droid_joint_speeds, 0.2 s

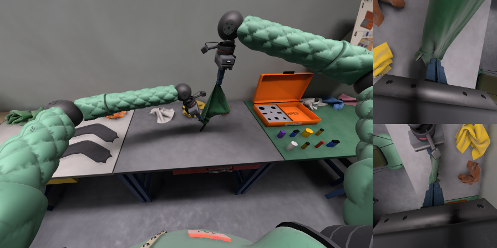R joints 97 51 -80 113 99 -101 -26, 697 -216 1171, 0 0 -100, 100 -1 0, 2. L joints 78 26 -86 106 84 -62 -12, 697 -144 941, 0 -50 -87, -100 0 0, 2. Torso joints 680. Base. Head -5 44. Camera 147 -10 1442, 71 -6 -70, -9 -100 0

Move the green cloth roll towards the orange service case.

[0.00, 0.00, 0.00, 0.00, 0.00, 0.00, 0.00, 1.00, 0.00, 0.00, 0.00, 0.00, 0.00, 0.00, 0.00, 0.73, 0.000, 0.000, 0.000, 0.00, 0.00, 0.00]
